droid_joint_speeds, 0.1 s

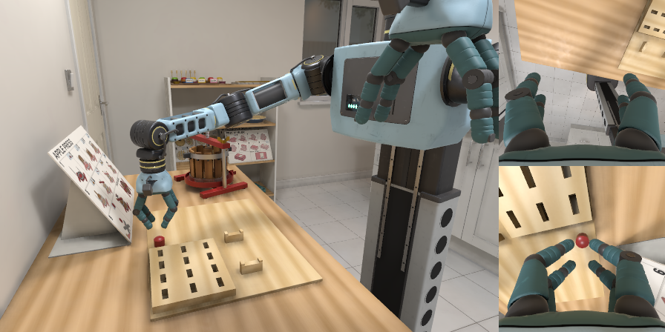R joints 63 30 -66 61 -115 87 -130, 583 -243 859, 0 0 -100, 91 -40 0, 20, tips 19 -18 131, 19 18 131, -19 18 131, -19 -18 131. L joints 123 66 -96 109 -69 108 -45, 410 292 1167, 0 0 -100, 0 -100 0, 112, tips 19 66 131, 19 -66 131, -19 -66 131, -19 66 131. Torso joints 725. Base. Camera 747 483 1212, -49 -82 -28, -86 51 0

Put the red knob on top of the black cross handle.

[-0.10, -0.15, -0.08, -0.31, -0.03, -0.25, -0.27, 0.82, 0.000, 0.000, 0.000, 0.000, 0.000, 0.000, 0.000, 0.000, 0.000, 0.000, 0.000, 0.000, 0.00, 0.00, 0.00, 0.00, 0.00, 0.00, 0.00, 0.00, 0.000, 0.000, 0.000, 0.000, 0.000, 0.000, 0.000, 0.000, 0.000, 0.000, 0.000, 0.000, 0.000, 0.000, 0.000, 0.00]
